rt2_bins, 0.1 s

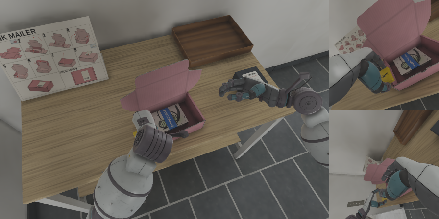R 644 -221 1054, 2 100 8, 89 2 -45, 30, tips 21 33 153, 30 83 154, 6 84 154. L 651 83 920, 6 0 -100, -99 -10 -6, 50, tips 22 -21 153, 30 -91 155, 6 -91 154. Base. Camera 329 132 1658, 47 -17 -87, -33 -94 1

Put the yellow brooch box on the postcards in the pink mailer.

0 128 128 128 128 128 128 189 128 128 128 128 128 128 128 128 128 133 112 127 129 128 130 179 128 128 128 128 128 128 128 128 128 128 128 128
